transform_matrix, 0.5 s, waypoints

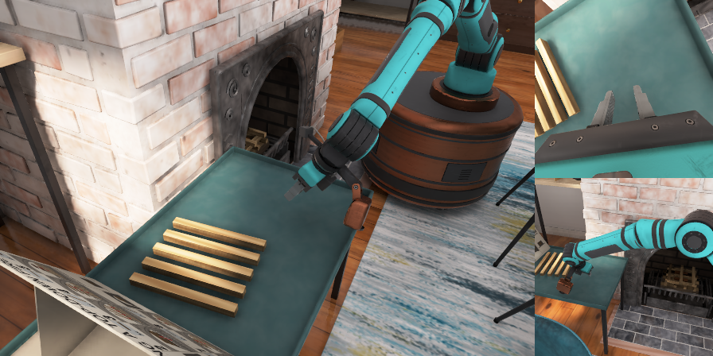R -28 -1049 517, -49 -12 -86, -7 99 -10, 34. Base. Camera 375 -1649 1100, -51 62 -60, 76 65 3
matrix: -0.869 -0.074 -0.488 -0.028 -0.015 0.992 -0.122 -1.049 0.494 -0.099 -0.864 0.517; gripper: 0.034
base: 0.000 0.000 0.000

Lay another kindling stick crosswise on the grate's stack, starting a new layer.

matrix: -0.837 -0.382 -0.392 0.020 -0.349 0.924 -0.157 -1.129 0.422 0.005 -0.906 0.514
